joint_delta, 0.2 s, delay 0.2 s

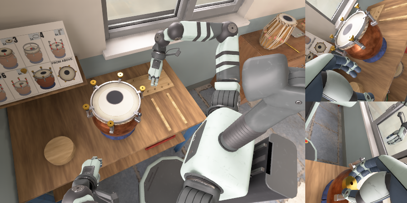R joints 147 56 44 109 54 -57 -128, 393 -230 337, 0 -1 -100, -21 98 -1, 20, tips 13 23 104, 19 56 105, 5 55 105, -9 36 46. L joints 149 73 51 123 57 -29 -88, 397 241 322, -3 -1 -100, -51 86 0, 43, tips 13 -12 105, 20 -67 105, 5 -67 105, -8 -34 55. Torso joints 715. Base. Camera 246 316 1012, 13 -54 -83, -90 -42 13

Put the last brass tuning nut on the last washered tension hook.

R390347616493380484561485t502516495i499493498m500492497r500500500 L501501501500501499500499t500500500i500500500m500499500r500500500 B500500500
